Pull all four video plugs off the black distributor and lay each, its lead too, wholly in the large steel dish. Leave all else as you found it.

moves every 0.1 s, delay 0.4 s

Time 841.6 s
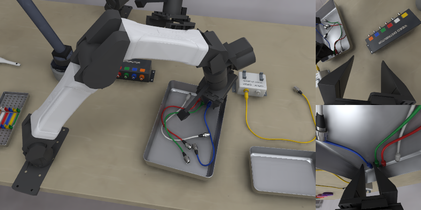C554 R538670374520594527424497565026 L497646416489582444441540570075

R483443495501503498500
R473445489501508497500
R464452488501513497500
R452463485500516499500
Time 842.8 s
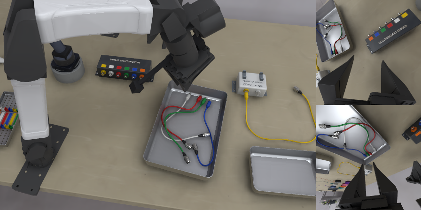C554 R513637365528594522444498583026 L497646416489582444441540570075

hold
hold
hold
hold
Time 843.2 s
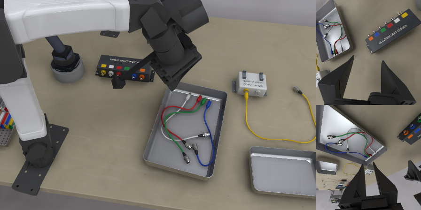C554 R506635363529594519450498586026 L497646416489582444441540570075

hold
hold
hold
hold
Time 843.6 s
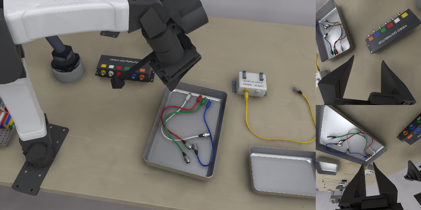C554 R506635363529594519450498586026 L497646416489582444441540570075

hold
hold
hold
hold
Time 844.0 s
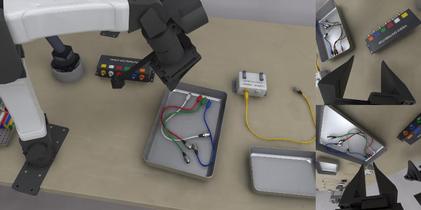C554 R506635363529594519450498586026 L497646416489582444441540570075

done
